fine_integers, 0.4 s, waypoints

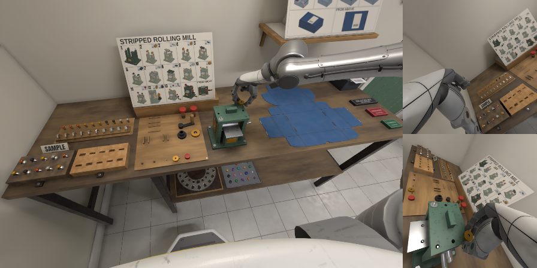R 605 -258 174, 0 -1 -100, 69 72 -1, 23, tips 16 31 133, 26 71 135, 6 69 134, -11 46 60. L 435 517 445, 0 0 -100, -100 0 0, 104, tips 9 10 133, 25 -112 135, 6 -113 135, -11 -113 131. Base. Head -9 51. Camera 129 -11 599, 61 -10 -78, -16 -99 0
60491,-25801,17391,-11725,-29135,143,2262,1551,3150,13316,2559,7142,13533,608,6921,13441,-1069,4617,6026,43477,51659,44529,22204,-22194,-7,10370,877,990,13309,2491,-11247,13484,647,-11255,13532,-1138,-11329,13127,0,0,0,-1576,8966

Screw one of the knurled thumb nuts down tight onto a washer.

60603,-25798,17453,-1865,-31341,86,2246,1569,3185,13363,2570,7110,13528,610,7016,13437,-1069,4517,6226,43484,51650,44538,22196,-22188,1,10370,877,990,13309,2491,-11247,13484,647,-11255,13531,-1140,-11330,13127,-5,-7,-4,-1573,8964
